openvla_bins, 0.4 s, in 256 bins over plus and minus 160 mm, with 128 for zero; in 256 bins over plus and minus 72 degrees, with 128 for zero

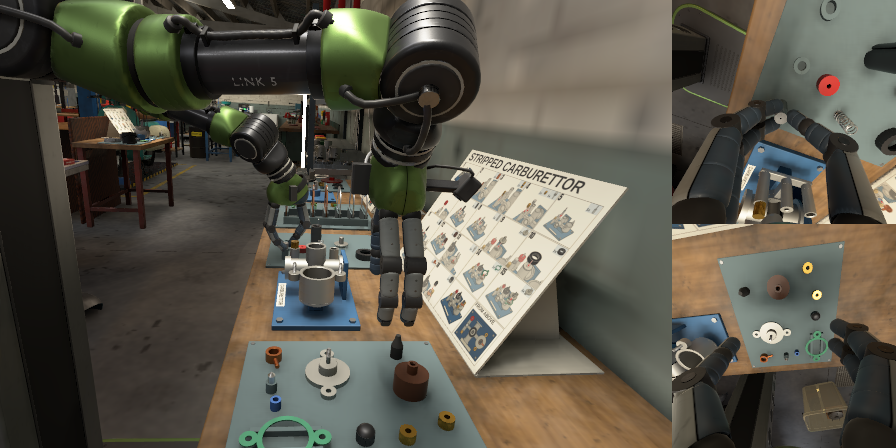R 56 66 436, -5 96 28, 7 29 -96, 99, tips 0 -59 145, 12 57 147, -12 57 147. L -110 39 868, -6 96 29, 91 -7 41, 4, tips 0 11 145, 12 -10 147, -12 -11 147. Base. Camera 331, 6 -96 -28

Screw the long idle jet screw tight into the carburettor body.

128 128 128 128 128 128 201 128 128 128 128 128 128 128 128 128 130 109 122 128 128 128 0 128 128 128 128 128 128 128 128 128 128 128 128
